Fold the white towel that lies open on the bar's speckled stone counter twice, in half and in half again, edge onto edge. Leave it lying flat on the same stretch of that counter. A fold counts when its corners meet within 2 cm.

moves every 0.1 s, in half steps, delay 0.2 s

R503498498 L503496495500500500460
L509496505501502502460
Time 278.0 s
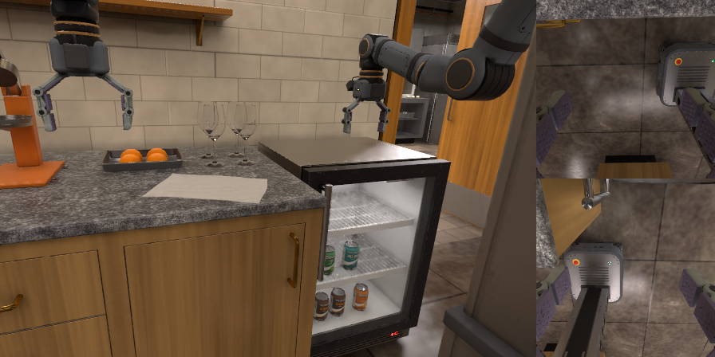C518 R569537483500600500594500535106e598497408 L423526390500600500594500535106e438440315

R502498499 L520496525503506500460
L530498545504508499500
L543500571506512501460
L556500601508516501460
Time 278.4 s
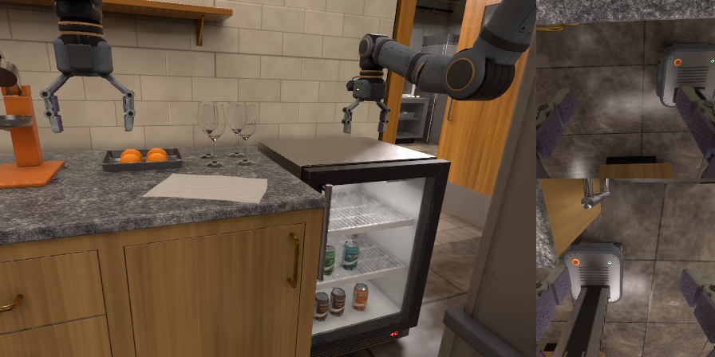C518 R569537483500600500594500535106e598497408 L424525392500600501594499533094e440447314

L571500627510520503471
L581498642510522503500
L585496647510524503500
L583496646512524503500
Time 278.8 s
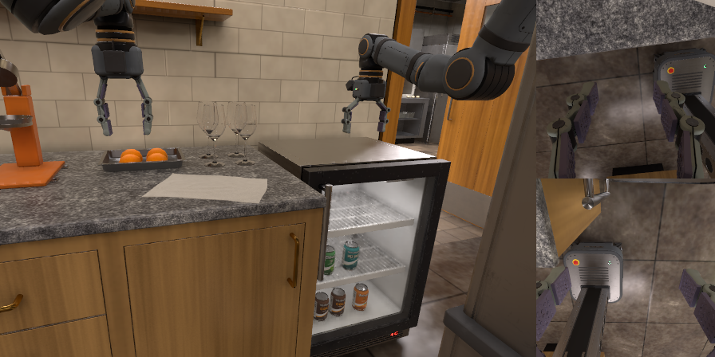C518 R569537483500600500594500535106e597496408 L433526410501600506597498524053e453479326

L581496645511524504500
L581498645508524504500
L579498639505524503500
L574498630505524503500
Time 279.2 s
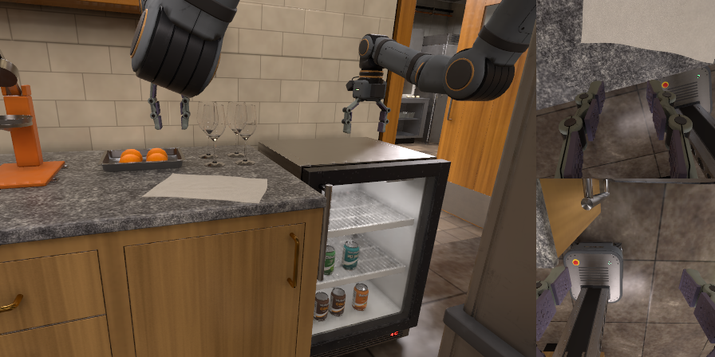C518 R569537483500600500594500535106e597497408 L447526436501599511600498510045e472494353

L563496613504522505500
L552496592504518505500
L535496561502512503500
L519498531
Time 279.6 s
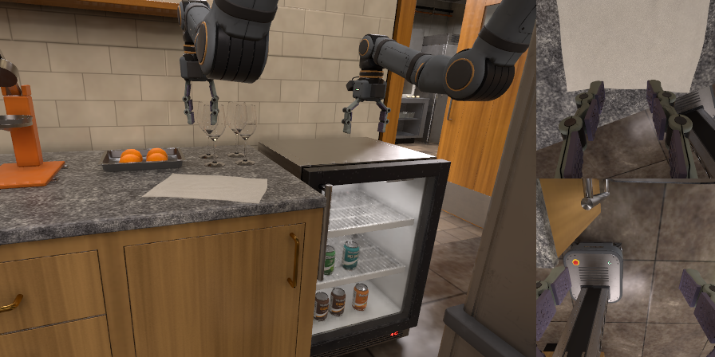C518 R569537483500600500594500535106e597497408 L459526458501599513600499496045e487491376

hold
hold
hold
hold
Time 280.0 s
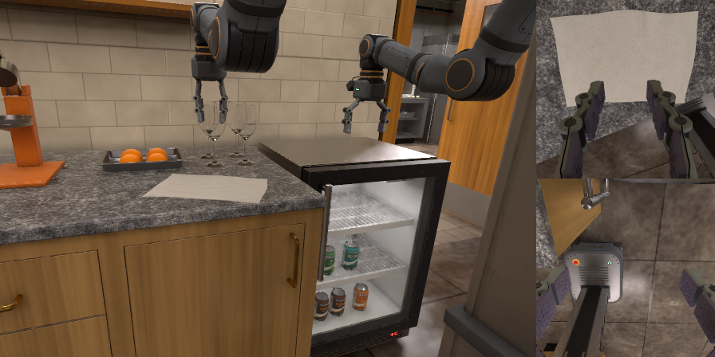C518 R569537483500600500594500535106e598497408 L463526464501599513600500492045e491487382

hold
hold
L500496497
hold
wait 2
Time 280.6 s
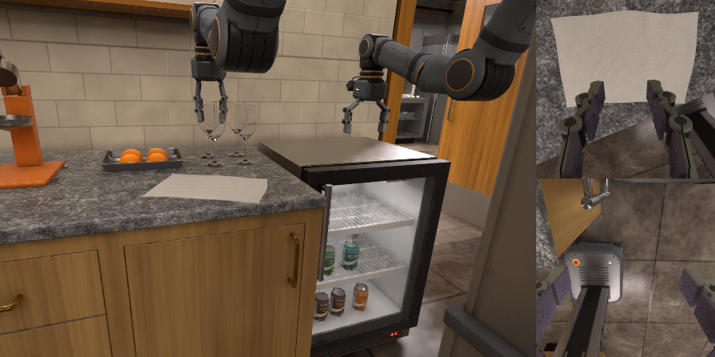C518 R569537483500600500594500535106e598497408 L462526464501599514600500492045e491487382

hold
R502506499e500506503 L502506496e498506501
R502520499e500520503 L502518496e498518501
R502536496e500536503 L502536496e497534502
R500550497e500546503 L500550497e497544502
R500560497e500550503 L502562499e498550501
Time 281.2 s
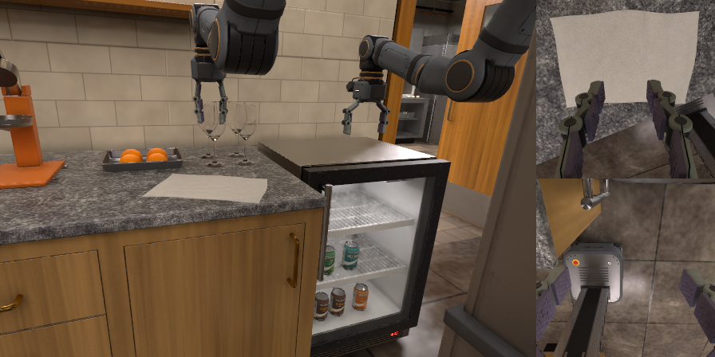C518 R569538483500600500594500535106e598498408 L462527464501599514600500492045e491489382

R502558499e500550503 L502558499e498550501
R502552499e500550503 L502552499e500548503
R502548499e498548504 L500546497e498548504
R500550497e498550504 L500550497e497548502
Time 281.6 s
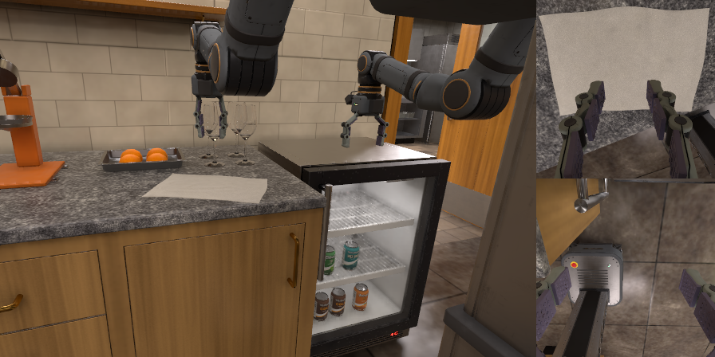C518 R569548483500600500594500535106e598507408 L462538464501599514600500492045e491498382

R500550497e498550504 L500550497e497548502
R500548497e498550504 L500548497e498548504
R500548497e498550504 L500546497e498548504
R500548497e498550504 L500548497e498548504
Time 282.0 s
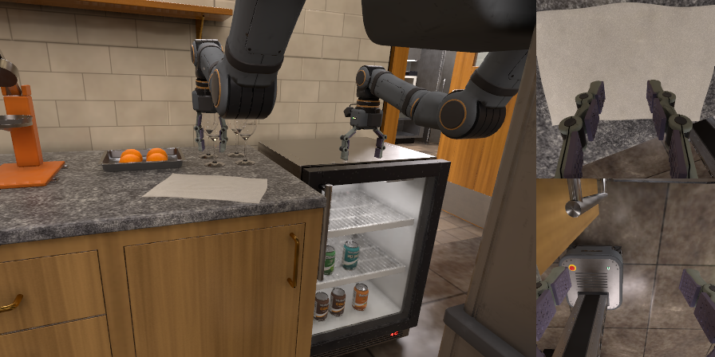C518 R569557483500600500594500535106e598516408 L462547464501599514600500492045e491507382

R500550497e498550504 L502550499e498548504
R502546499e499550506 L502546499e498548504
R502538499e498548507 L502536499e497548505
R502522499e498534507 L500522497e498532504
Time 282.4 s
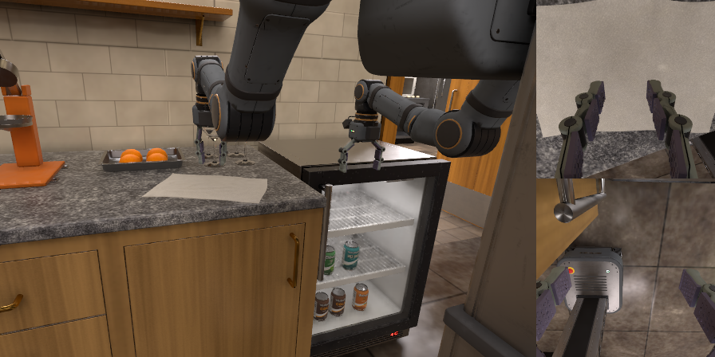C518 R569566483500600500594500535106e598525408 L462556464501599514600500492045e491516382

hold
hold
hold
hold
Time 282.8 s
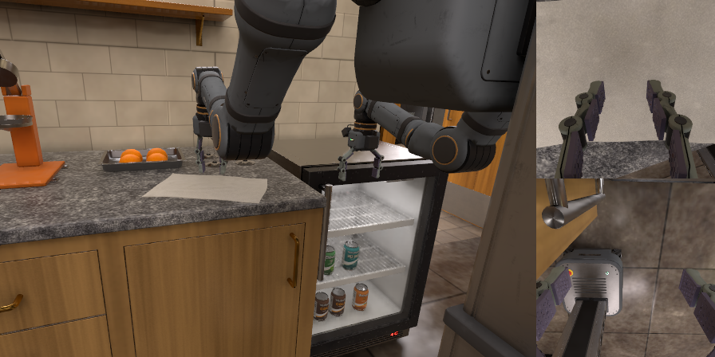C518 R569572483500600500594500535106e598532408 L462561464501599514600500492045e490523382

hold
L502532499
L500560497
L500564497
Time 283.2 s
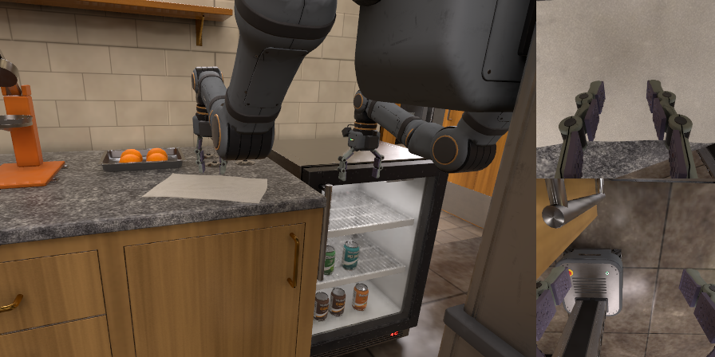C518 R569572483500600500594500535106e598532408 L462561464501599514600500492045e490523382

L498542497
L493518495503492500500
L491506492503484500500
L482506486500472500500
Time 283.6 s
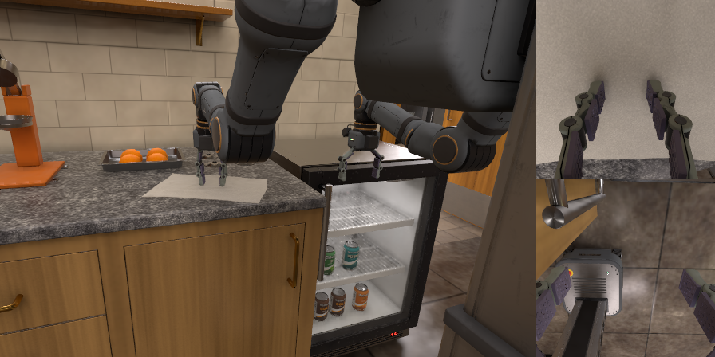C518 R569572483500600500594500535106e598532408 L462570464501599513600500492045e491524381

L475506484498464501500
L468506482498456501500
L466506479500452500500
L464506477500448500500
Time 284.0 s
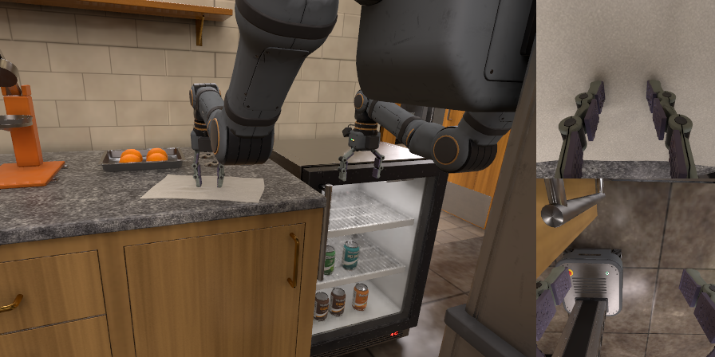C518 R570572483500600500594500535106e598532408 L460570463499599514600500506045e490524380

L463506476500448500500
L466506479498452501500
L468506482498456501500
L475506484498464501500
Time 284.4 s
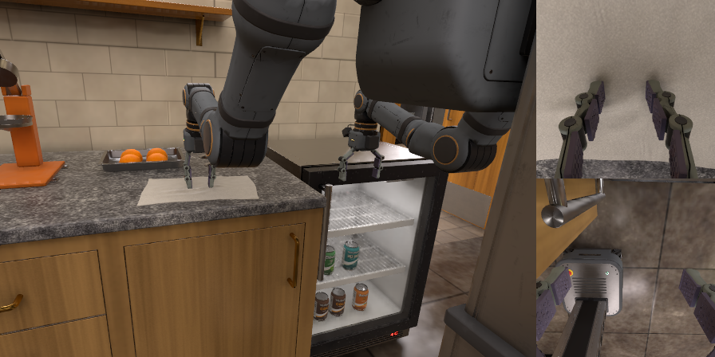C518 R570572483500600500594500535106e598532408 L454570460496599514594499535045e487525377

L480504488498472501500
L487500490498482501500
L492494493
L496480495
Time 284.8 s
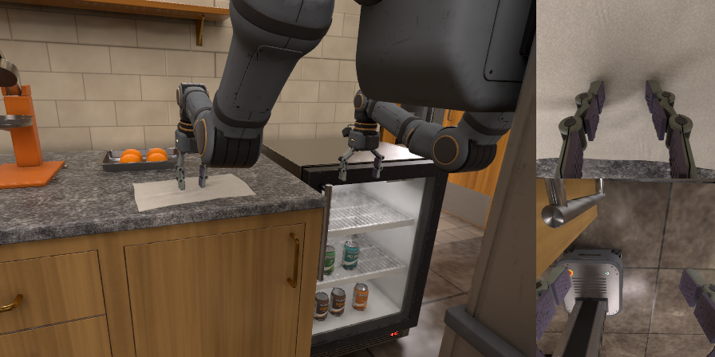C518 R570572483500600500594500535106e598532408 L449570458493599512583499555045e485525376

L504462499501500502490
L532440518501500502482
L562428540
L591440561
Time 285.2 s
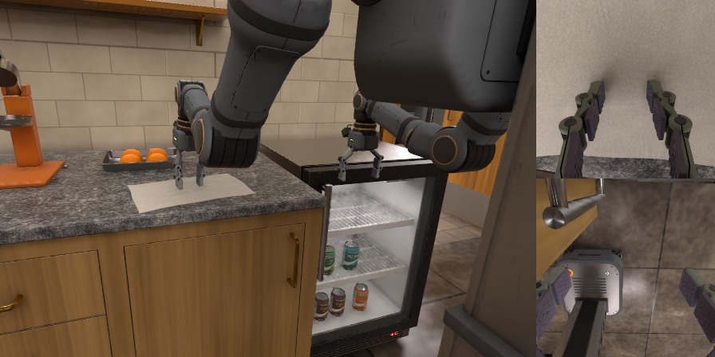C518 R569572483500600500594500535106e598532408 L448568457492599511581500558045e485525376

L607460571
L610482572
L600496566500502500500
L578512551
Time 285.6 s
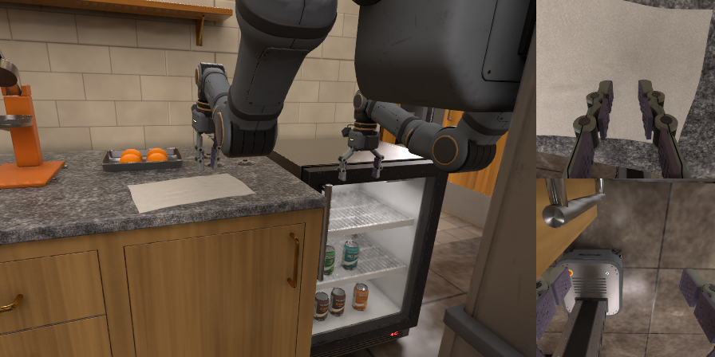C518 R569572483500600500594500535106e598532408 L461558466491599511581500558027e493521385

L558522536
L533520520
hold
hold
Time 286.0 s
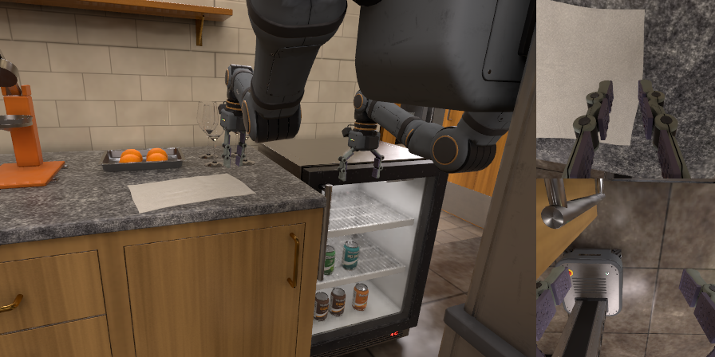C518 R569572483500600500594500535106e598532408 L477559477491599511582501558027e502516392

hold
L499498496
L501504494500502500500
L509528485503510500500
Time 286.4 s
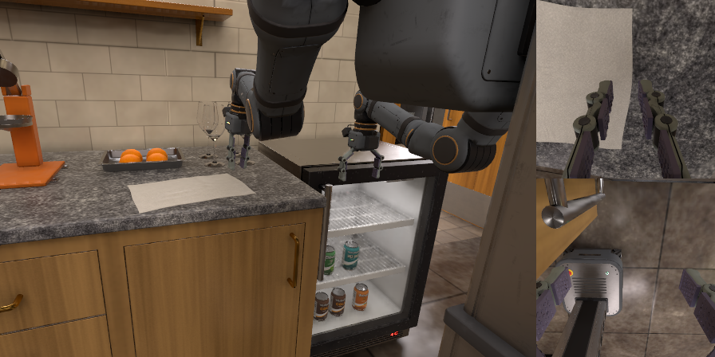C518 R569572483500600500594500535106e598532408 L478561478492599511582500558027e503515393

L514554476504516502500
L514558476504514502500
L507542487502508503473
L503520495
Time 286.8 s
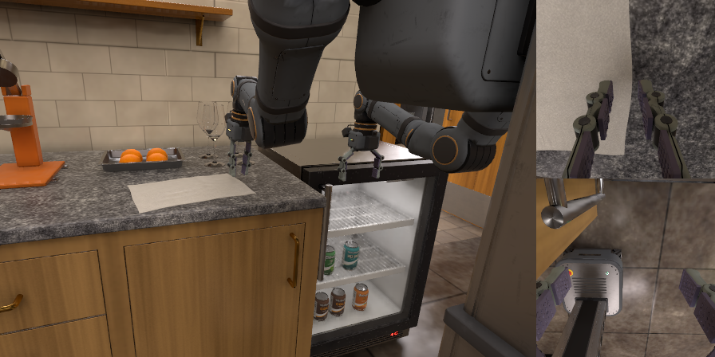C518 R569572483500600500594500535106e598532408 L480567476492599513585500553027e505518390

hold
hold
hold
hold
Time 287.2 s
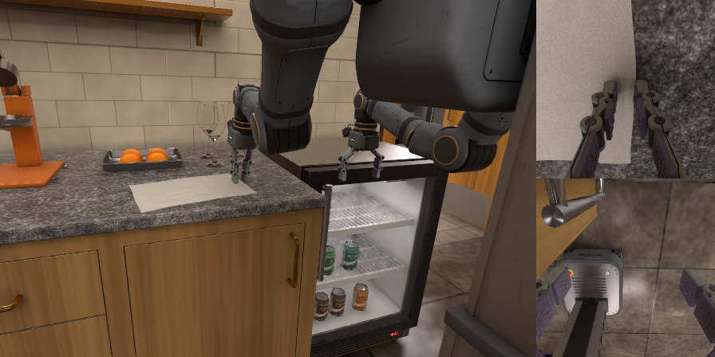C518 R570572483500600500594500535106e598532408 L481570475490599514586501551012e506520388

L500502497
hold
L498500497503500495500
L492488493513500475500
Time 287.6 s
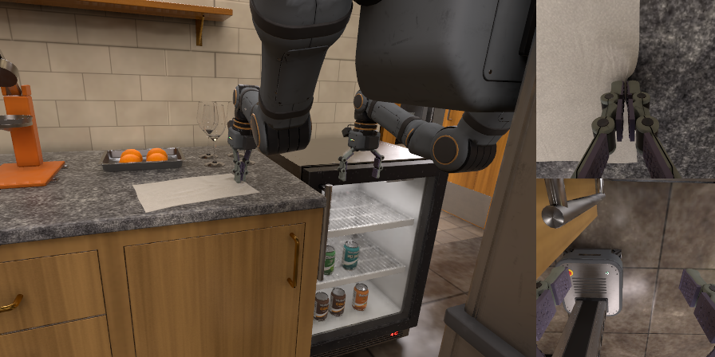C518 R569572483500600500594500535106e598532408 L481570475491599514586501551002e506520388

L483474488527500453500
L474466483538500438500
L470466478540500431500
L467470475541502430500
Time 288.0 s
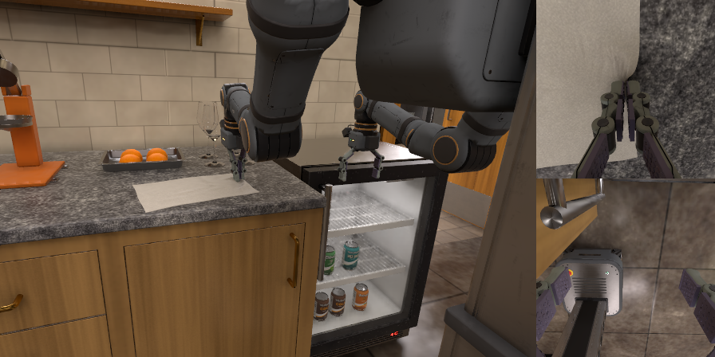C518 R570572483500600500594500535106e598532408 L479569474507597524585482550002e502523385

L466476476541502430500
L462484474541500430500
L459490474541500430500
L452492471539498434500
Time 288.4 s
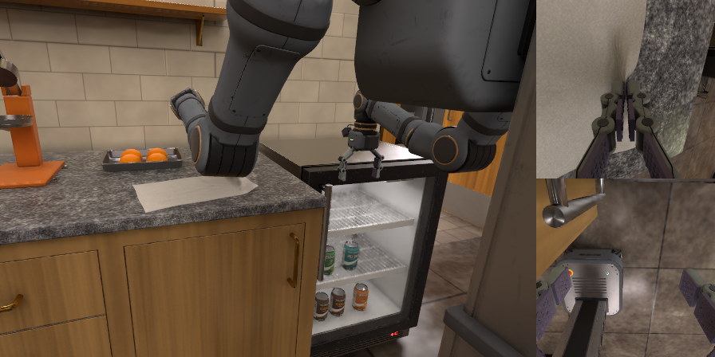C518 R569572483500600500594500535106e598532408 L473564470548574547565434538002e480527369

L446496466536498439500
L439496461529498449500
L434498458523498462500
L430496456514498479500
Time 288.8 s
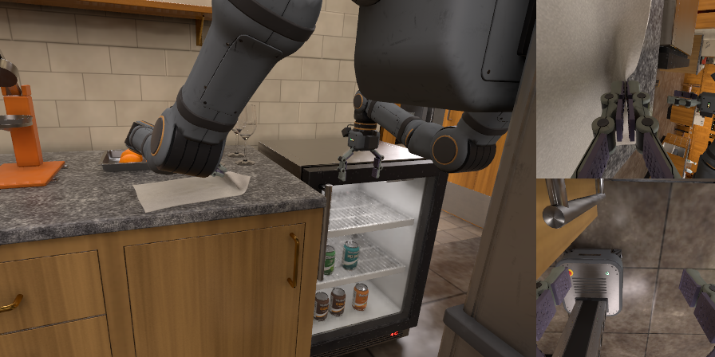C518 R569572483500600500594500535106e598532408 L465564465569543558538410522002e472525365

L429496454
L425496450498500504500
L428498450494500512500
L450500463493500511500
